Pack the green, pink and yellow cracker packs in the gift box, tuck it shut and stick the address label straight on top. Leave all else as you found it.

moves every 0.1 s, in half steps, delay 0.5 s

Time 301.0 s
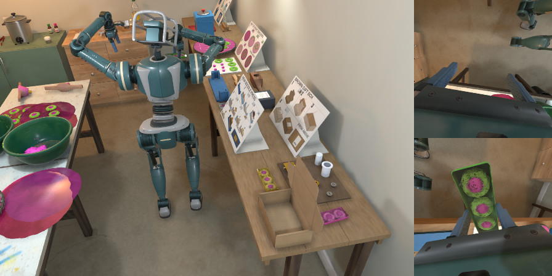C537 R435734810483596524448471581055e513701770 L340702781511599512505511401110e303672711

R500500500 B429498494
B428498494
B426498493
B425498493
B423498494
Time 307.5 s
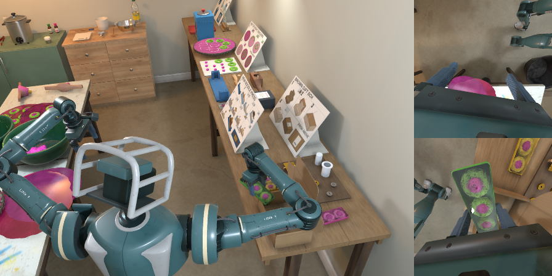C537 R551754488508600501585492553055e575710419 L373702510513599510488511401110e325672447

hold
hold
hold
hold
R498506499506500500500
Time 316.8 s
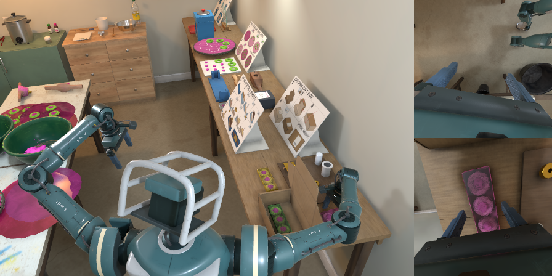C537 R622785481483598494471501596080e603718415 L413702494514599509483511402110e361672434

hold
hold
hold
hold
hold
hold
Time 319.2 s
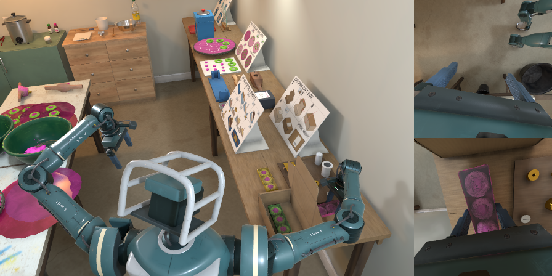C537 R622772480484599495471500596055e604714413 L413702494514599509483511402110e361672434

B510519449
B512521442
B513524436
B514526431
B515527427
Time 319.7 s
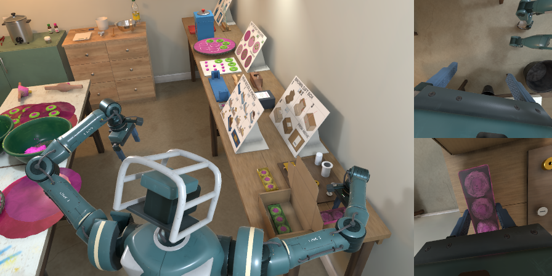C537 R627772467483599497481500598055e602714402 L421702504514599508472511405110e362672450

B516528423
B517529419
B517530416
B518531415
B518531414
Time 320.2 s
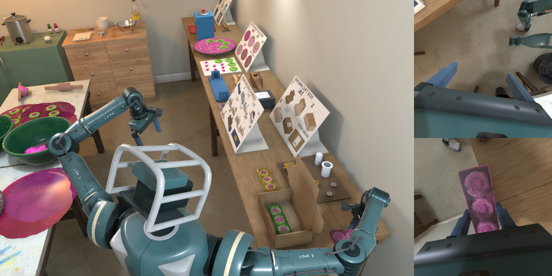C537 R632771438483599501505500600055e593714380 L440702522516599504451511414110e371672483

B518531414
B518531414
B517531416
B517529419
B516528422
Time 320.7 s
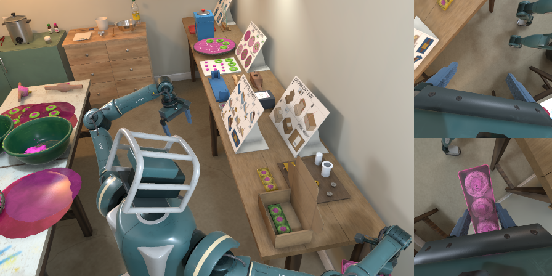C537 R629772399484599506535500594055e574714356 L471702537516599499427511433110e394672521

B515527425
B514526430
B513524435
B512522442
B510519448
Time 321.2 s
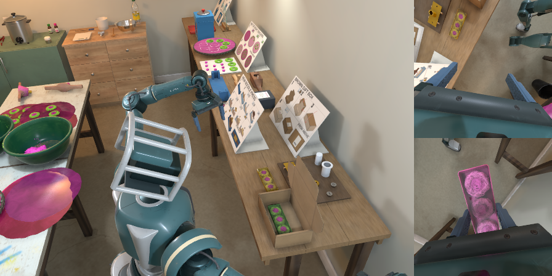C537 R614772364487599511561500579055e549714339 L505702543515599494410511457110e426672550

B509516455
B507514462
B506511471
B504508479
B502505487
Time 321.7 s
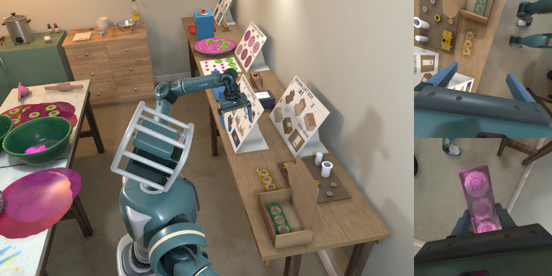C537 R597772341489599513578500563055e527714332 L531702540513599491403511479110e456672565

hold
hold
hold
hold
R497496520 L509518502501500502497
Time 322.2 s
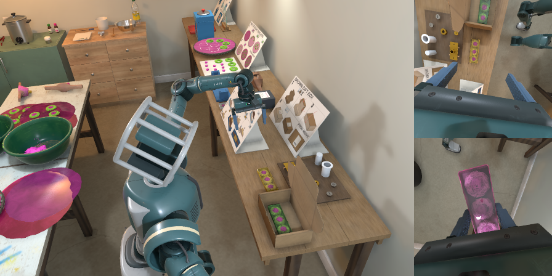C537 R588772333491599514583500555055e518714330 L542702537512599490401511488110e468672569

R494490543500498500500 L518542503499498504483
R490480576 L531576508498498507500
R485474602501498502500 L542600509498498509482
R481470622501498502500 L549618511496496509500e541526499
R479470629 L553624510496496507500e545528496
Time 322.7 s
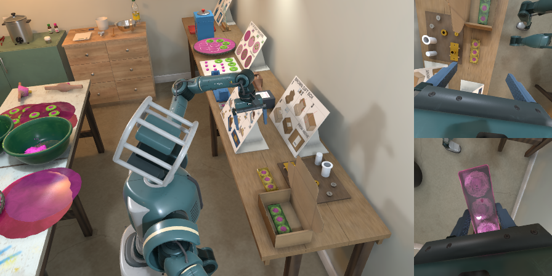C537 R587771334491599514583500555055e517714330 L542703537512599490401511489107e470672570

R476470634502502501500 L550628508495496505500e546534495
R476472634504504501500 L550628507497494503500e550540492
R474474634504506501500 L548624507496494501500e549540490
R474474634504508501500 L544616508494494500500
R474474634504510501500 L533590507
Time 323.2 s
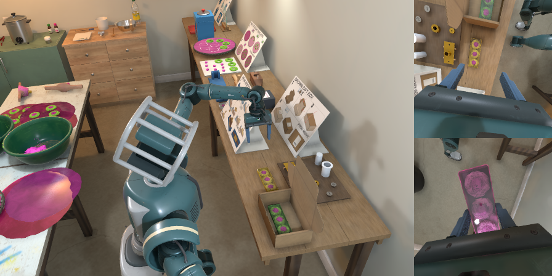C537 R583765360490598514583500556055e516712329 L553729539505599487401503486080e479679570

R474478634502510501500 L524560504498498499500
R473480632502512501500e548492551 L513526501
R476482634504514501500e550486558
R478486635504514499500
R478492635502516499500
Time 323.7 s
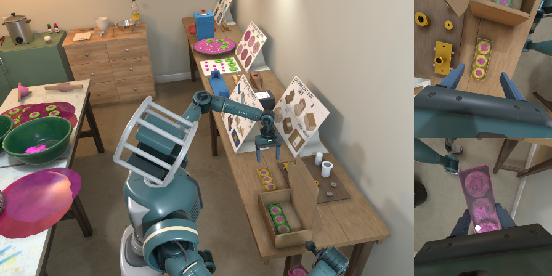C537 R575758395490598518586499551055e524712336 L564760541503599483402499482080e491689568

R483496636500518500500
R487500635500518500500
R489504634500518500500
R492510633498520499500
R499518627496520499500
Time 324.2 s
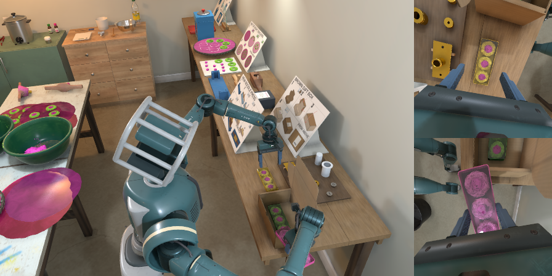C537 R569754430492598520591499541055e537710353 L565763541503599483402500481080e492691567

R503522618496518499500
R505520590496514499500
R506514559498508499500
R506508527499504498500
R502504508
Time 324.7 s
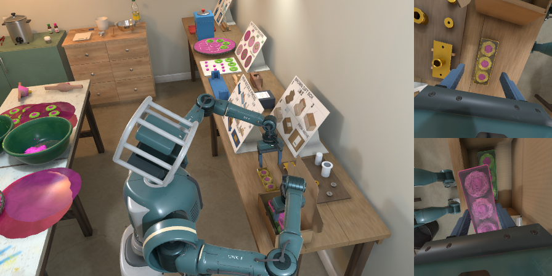C537 R566756465495598519597500524055e547709382 L565763541503599483402500481080e492691567

R500500500500500500500
hold
hold
R504516499 L497518497500498500500
R505536496 L494538493
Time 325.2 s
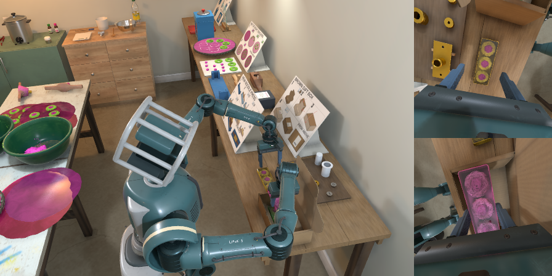C537 R566759479497598517598500517055e547710397 L565763541503599483402500481080e492691567

R507562496 L491566492498498501500e504536507
R508578498 L491584492498498501500e506546507
R506582500 L494588493500498500500
R502570501 L498574494
R502546499 L501550496
R500526500 L499530498
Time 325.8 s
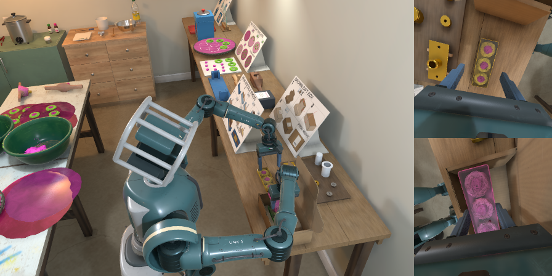C537 R567766479497598517598500517055e547713397 L564770540504598483402500480080e493694568

R500510500 L500514500
hold
hold
R500500500500500500513 L500498500500500500472
hold
